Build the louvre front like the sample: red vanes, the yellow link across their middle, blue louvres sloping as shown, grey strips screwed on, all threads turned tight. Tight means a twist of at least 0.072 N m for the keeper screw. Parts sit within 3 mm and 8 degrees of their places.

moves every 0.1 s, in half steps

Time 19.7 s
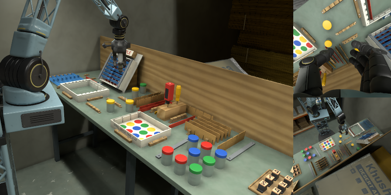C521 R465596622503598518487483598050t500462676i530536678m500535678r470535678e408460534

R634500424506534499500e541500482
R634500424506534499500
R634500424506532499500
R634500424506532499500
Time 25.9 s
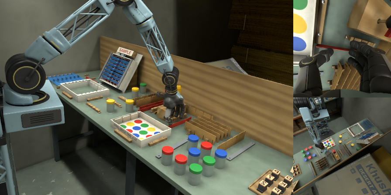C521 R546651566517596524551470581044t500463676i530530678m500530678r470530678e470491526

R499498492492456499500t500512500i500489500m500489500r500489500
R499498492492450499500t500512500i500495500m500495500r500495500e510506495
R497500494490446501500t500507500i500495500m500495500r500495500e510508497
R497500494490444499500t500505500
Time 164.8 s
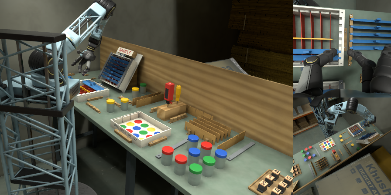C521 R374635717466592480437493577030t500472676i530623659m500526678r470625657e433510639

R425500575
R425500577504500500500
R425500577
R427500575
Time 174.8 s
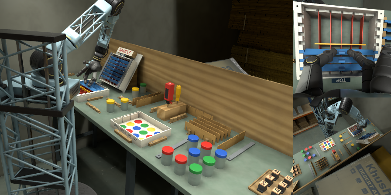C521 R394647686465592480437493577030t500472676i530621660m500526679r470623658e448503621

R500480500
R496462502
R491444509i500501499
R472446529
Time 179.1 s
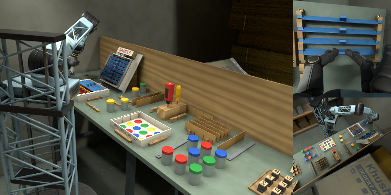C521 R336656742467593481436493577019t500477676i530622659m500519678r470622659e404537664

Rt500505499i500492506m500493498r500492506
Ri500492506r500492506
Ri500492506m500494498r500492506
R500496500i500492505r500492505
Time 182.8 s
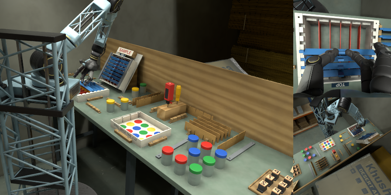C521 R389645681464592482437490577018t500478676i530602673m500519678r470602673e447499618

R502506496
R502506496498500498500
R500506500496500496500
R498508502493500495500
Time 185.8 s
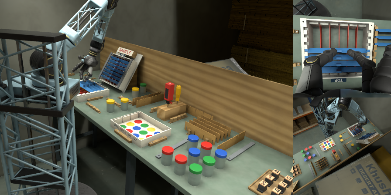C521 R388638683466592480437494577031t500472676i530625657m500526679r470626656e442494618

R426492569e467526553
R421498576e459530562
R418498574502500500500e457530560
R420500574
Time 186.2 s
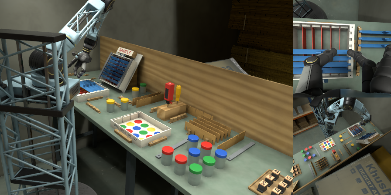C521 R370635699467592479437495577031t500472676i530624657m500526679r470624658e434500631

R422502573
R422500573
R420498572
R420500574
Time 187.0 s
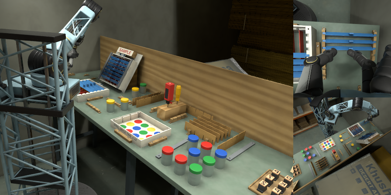C521 R337636730467592480436494577031t500472676i530624657m500526679r470624658e409518654

R446540551502502502500
R472558527
R493560507e501538516
R502546500
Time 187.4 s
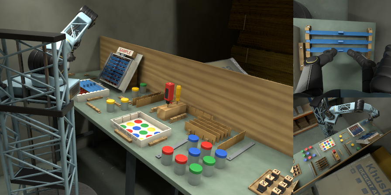C521 R329647737466592480437494577031t500472676i530624657m500526679r470624658e403529661

R502526500
R502510500502500500500
hold
hold
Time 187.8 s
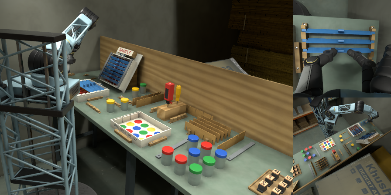C521 R329650737466592481437493577031t500472676i530624657m500526679r470624658e403530662

hold
hold
R500512496
R499522492500498500500
R499526494
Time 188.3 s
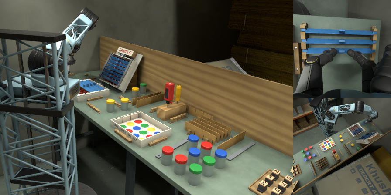C521 R329652736467592481437493577031t500472676i530624657m500526679r470624658e403531662

R500522498
R500514500
hold
hold
Rt500500499
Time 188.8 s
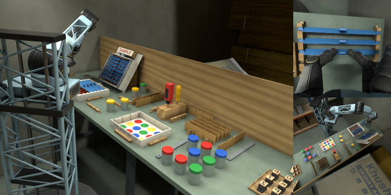C521 R329656736467592481436493577031t500472676i530624657m500526679r470624658e403533663

Rt500503499m500497499
Rt500506500m500494500
Rt500505500m500494500
Rt500505500m500495500
Rt500501500m500498500
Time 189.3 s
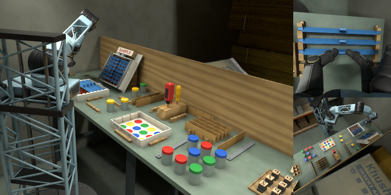C521 R329656736467592481436493577020t500477676i530624657m500520679r470624658e403533663

Rt500504499i500498502m500493498r500499500
Rt500507497i500493506m500488495r500496503
Rt500510497m500485494r500492506
Ri500492506r500493506
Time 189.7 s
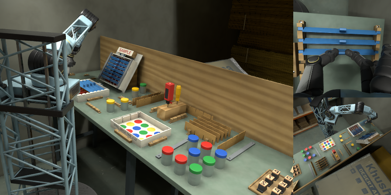C521 R329656736467592481436493577017t500478675i530618662m500518678r470613666e403533663

Rt500510497i500492506m500486495r500495504
Ri500492506r500497502
Ri500492505
Rt500509497i500492505r500498501
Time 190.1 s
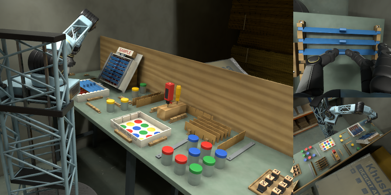C521 R329656736467592481436493577017t500479676i530609669m500519678r470609670e403533663

R500498500i500492505r500498501
R500486500i500492505r500496502
R500470500r500495503
R502448498r500495503
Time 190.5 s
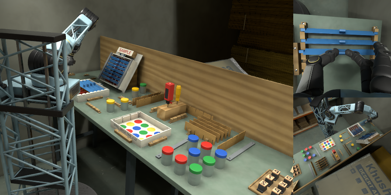C521 R329651736467592481436493577017t500479676i530600674m500519678r470604672e403531662

R504430496r500495503
R518424480
R537430461
R555454439e554440453
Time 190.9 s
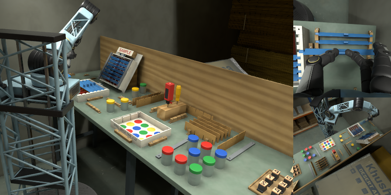C521 R335637731467593482436492577017t500479676i530600675m500519678r470601674e407519655

R568480426
R573498421
R573500421
R571500419
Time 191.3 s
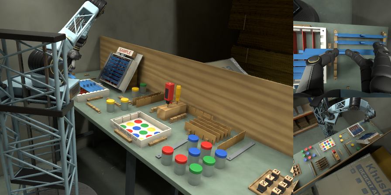C521 R350636714466592482437492577017t500479676i530600675m500519678r470601674e420508644

R571500419496500502500
R573500421
R573502421
R571502421e551470443
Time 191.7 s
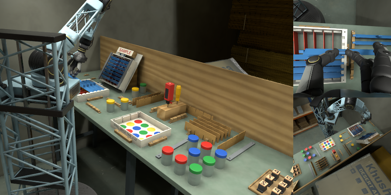C521 R365636697465592481437492577017t500479676i530600675m500519678r470601674e431500632

R571500421
R573500421
R569502423496500500500
R557512439
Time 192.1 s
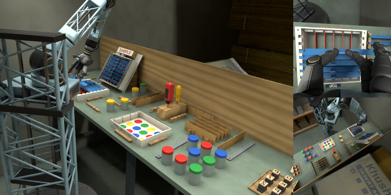C521 R380636680465592481437492577017t500479676i530600675m500519678r470601674e440493619

R540526458
R520532480
R505528493
R500516500500500500500
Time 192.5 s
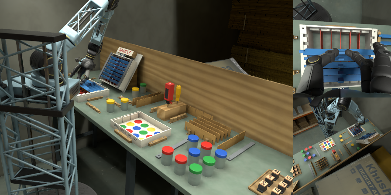C521 R384642676465591480437493577017t500479676i530600675m500519678r470601674e443495617

hold
hold
hold
hold
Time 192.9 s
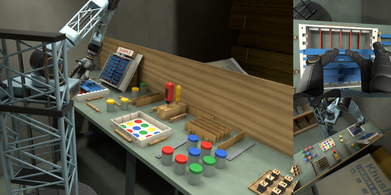C521 R384642676465591480437493577017t500479676i530600675m500519678r470601674e444495617

R502504500502500504500
R502508498507500505500
R502514498
R500514498
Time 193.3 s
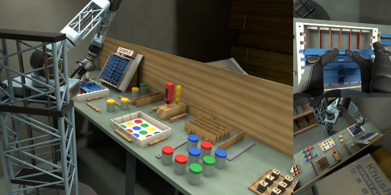C521 R384644676463591483437489577017t500479676i530600675m500519678r470601674e446496617

R500512498
R504506496
R502504498498500498500
R500506500496500496500
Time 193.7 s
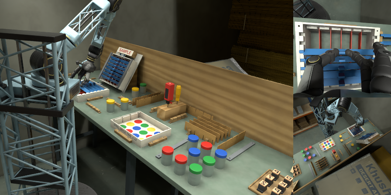C521 R384646676463591482437490577017t500479676i530600675m500519678r470601674e446497618

R498508502495500494500
R500508502496500496500
hold
hold
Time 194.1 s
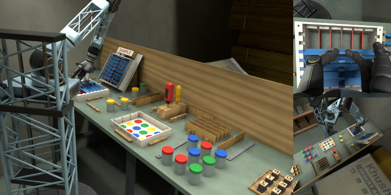C521 R384647676465591479437493577017t500479675i530600675m500519678r470601674e444498620

hold
hold
R500500500
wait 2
Rt500504499m500493498
Rt500501500m500499500
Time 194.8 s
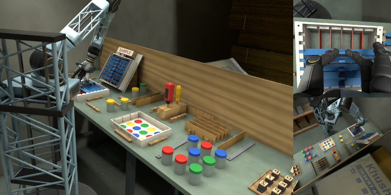C521 R384647676465591479437493577018t500479676i530600675m500519678r470601674e444498620

Rt500499500m500501500
hold
Rt500499499m500500499
Rt500499500m500501500
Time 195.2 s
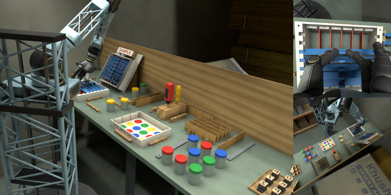C521 R384647676465591479437493577021t500477676i530600675m500521678r470601674e444498620

Rt500495500i500502499m500505500r500502499
Rt500494500i500513492m500505500r500512492
Rt500496500i500518488r500518488
Ri500517488m500501500r500517488
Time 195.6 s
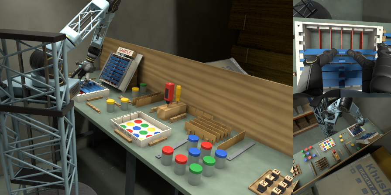C521 R384647676465591479437493577030t500472676i530613667m500526678r470614666e444498620

Ri500512491r500513490
Ri500509493r500507494
R500492500r500505496
R500478500
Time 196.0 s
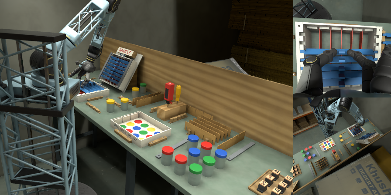C521 R384646676465591479437493577030t500472676i530623659m500526678r470624658e444498620

R496462502i500502498
R489444509
R468448527r500501499
R442470549r500502498
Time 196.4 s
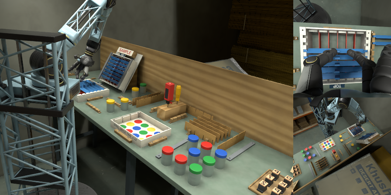C521 R379636680465591480437493577030t500472676i530623659m500526678r470623659e441493617

R424492567e463522554
R418500574500500500500i500503497e459530562
R420500572e457530560
R420500572502500500500e453530559
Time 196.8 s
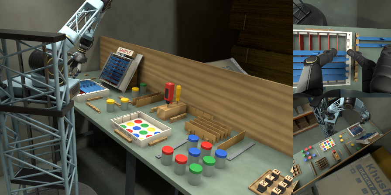C521 R363636695465591479437494577030t500472676i530623659m500526678r470623659e432498629

R418500574e451530557
R418498572504500500500e449532555
R420498572e446534551
R420500572e444536551
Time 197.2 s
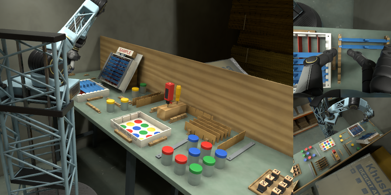C521 R345636711466592480436493577030t500472676i530622659m500526678r470623659e421505642

R420500574502502500500e442538549
R420500572e440540548
R422508569e440546546
R426520567504500500500e440552546
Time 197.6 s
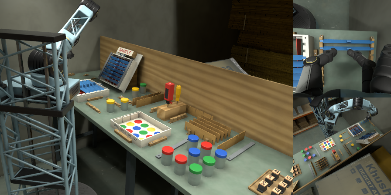C521 R328637726466592480437493577030t500472676i530622659m500526678r470623659e408515653

R444538551e453552540
R472558527e475546530
R493560507e494536519
R500546500
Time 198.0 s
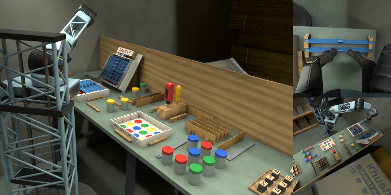C521 R322648732467592481437493577030t500472676i530622659m500526678r470623659e401525660

R502526498
hold
R502502500
hold
hold
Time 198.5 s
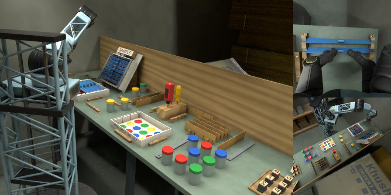C521 R323650731466592482437492577030t500472676i530622659m500526678r470623659e401527661

hold
R500510496
R499522494500498498500
R499526494
R500522498
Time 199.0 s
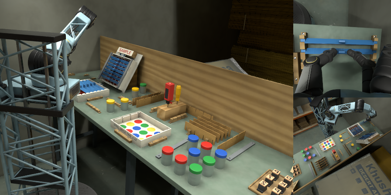C521 R322654731467593481436493577030t500472676i530622659m500526678r470623659e400529661

R500514500
hold
R500500500
hold
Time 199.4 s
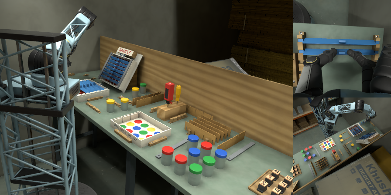C521 R322656731467593481436493577030t500472676i530622659m500526678r470623659e400530662

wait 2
Rt500503500i500502498m500496500r500502498
Rt500505500m500495500
Rm500494500
Rt500505500m500494500
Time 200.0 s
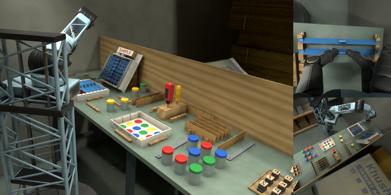C521 R322656731467593481436493577022t500476676i530621660m500521678r470622660e400530662

Rt500505500
Rt500503499m500495498r500502498
Rt500505498i500499500m500490496r500499501
Rt500508496i500495504m500485493r500495504
Ri500493506m500486494r500492506
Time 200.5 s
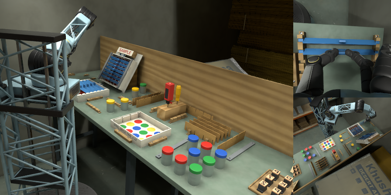C521 R322656731467593481436493577017t500478676i530617664m500519678r470620661e400530662

Rt500510497i500494505m500485495r500491507
Ri500495503m500486495r500492506
Ri500496503r500492505
Rt500509497i500498501r500496503
